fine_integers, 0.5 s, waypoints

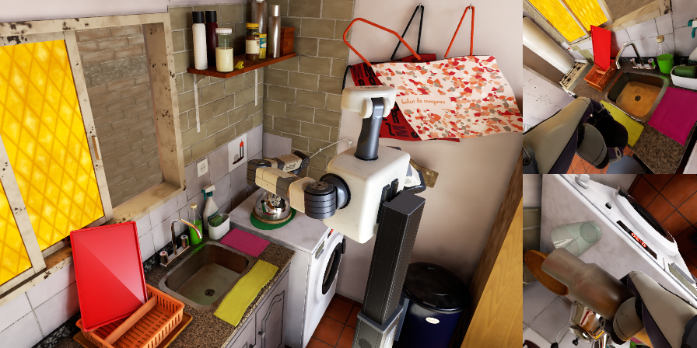R 490 -427 123, 97 22 1, 4 -11 -99, 14, tips 15 23 121, 20 57 123, 7 47 123, -12 53 120, -27 73 109. L 481 -50 315, 0 0 -100, -21 -98 0, 46, tips 15 -15 124, 20 -75 125, 3 -76 125, -12 -68 121, -28 -83 110. Base. Camera -470 1045 1211, 62 -64 -46, -71 -70 1
49033,-42733,12294,-13742,9651,-11344,1415,1545,2318,12123,2021,5729,12270,660,4737,12324,-1227,5273,11982,-2696,7314,10918,48124,-4972,31512,31245,-3247,-36,4570,1483,-1499,12437,2036,-7532,12533,334,-7607,12529,-1233,-6783,12110,-2765,-8286,10977,0,0,0

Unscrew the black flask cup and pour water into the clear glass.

48964,-42780,12738,-13726,9855,-11148,46,1939,6437,10540,1988,3667,11451,549,3867,11863,-1209,5060,11914,-2715,7156,10927,48035,-4931,31553,31239,-3248,-24,3069,1677,-5010,11485,1951,-5370,11983,428,-6185,12138,-1149,-6650,12053,-2758,-8285,10976,2,-3,4
